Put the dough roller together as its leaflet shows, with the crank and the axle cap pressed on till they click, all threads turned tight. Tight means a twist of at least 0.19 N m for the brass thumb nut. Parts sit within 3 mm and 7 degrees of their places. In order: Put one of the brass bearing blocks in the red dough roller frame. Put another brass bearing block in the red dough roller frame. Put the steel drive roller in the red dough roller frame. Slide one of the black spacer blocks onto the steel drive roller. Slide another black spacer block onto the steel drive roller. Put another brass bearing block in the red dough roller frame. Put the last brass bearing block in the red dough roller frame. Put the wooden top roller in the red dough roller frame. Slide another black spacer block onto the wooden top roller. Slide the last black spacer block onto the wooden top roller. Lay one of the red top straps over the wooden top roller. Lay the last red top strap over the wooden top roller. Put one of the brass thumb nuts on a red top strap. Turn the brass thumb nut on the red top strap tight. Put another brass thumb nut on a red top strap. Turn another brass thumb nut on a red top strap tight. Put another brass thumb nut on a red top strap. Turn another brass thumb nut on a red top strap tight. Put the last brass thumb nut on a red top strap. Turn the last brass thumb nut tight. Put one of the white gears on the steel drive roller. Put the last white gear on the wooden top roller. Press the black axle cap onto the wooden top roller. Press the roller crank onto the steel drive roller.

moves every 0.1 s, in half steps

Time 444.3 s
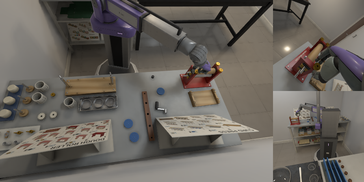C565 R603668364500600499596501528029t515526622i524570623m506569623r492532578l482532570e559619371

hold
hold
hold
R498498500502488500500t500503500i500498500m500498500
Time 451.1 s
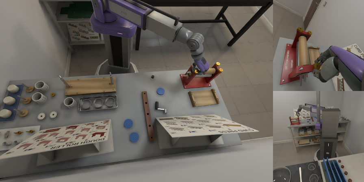C565 R603668364500600501579501439016t514531622i524563622m506561622r491530572l483530562e558619393

R502498498498616500500t504527488i498489496m499487494r500499496l501500497
R501498496496614499500t504525489i499491497m500489495r500499496l500500497
R499496496496614501500t504522491i499493498m500492496r500499496
R499496496498614502500t504519493i499495499m500493497r500500496l500501498
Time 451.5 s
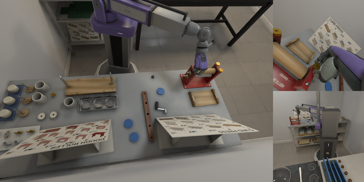C565 R603668364500600501510501400017t514530622i523562622m506561622r492528568l483530558e574619403

R499496496498616502500t504518493i499496499m500494497
R499496496498616502500t504517494m500494498r500500497
R497496495500612502500t504516494i500497499m500495498r500500497
R497496495500594502500t504521492i499494498m499492496
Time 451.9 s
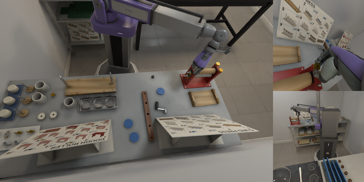C565 R602668364501600500434501425018t514529622i523562622m506561622r492528565l483531556e595619399

R497496495500572502500t505524491i499493498m499490496
R497496494500542502500t506527489i499491498m499489495
Rt506530486i499489497m500487494
hold
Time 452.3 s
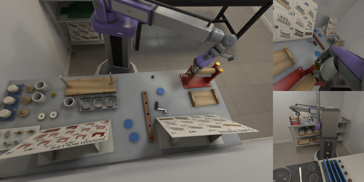C565 R603668364500600500413500451016t513530621i523562622m505561622r492528564l483531556e602619393

Rt506528487m500488494
Rt506527488i498491497m499489495
R497496494500496500500t503514496i499495499m500494498r500500499
R497496494500490500500t500501500i501500500m501500500r500500501
R497496494500476500500t500499500i501500500m501501500r499500500
